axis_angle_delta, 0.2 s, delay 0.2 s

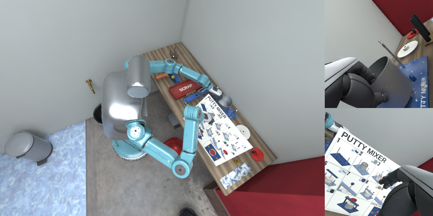R 477 -222 275, 0 0 -100, 100 0 0, 96, tips 15 -12 123, 21 106 124, 4 106 125. L 743 22 89, 32 -19 -93, -80 47 -37, 0, tips 16 -41 123, 21 -52 125, 5 -53 125. Base. Camera 131 -514 1107, 14 44 -88, 98 -16 8

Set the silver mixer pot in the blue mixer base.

right position: 0.0 0.0 0.0
left position: 0.0 0.0 -1.0; rotation: -0.54 -0.84 -0.01 0.3; gripper: 0.1; thumb: 0.7 -4.4 -3.1; index: -0.3 3.3 -2.2; middle: 0.0 2.0 -1.3
base: 0.0 0.0 0.0
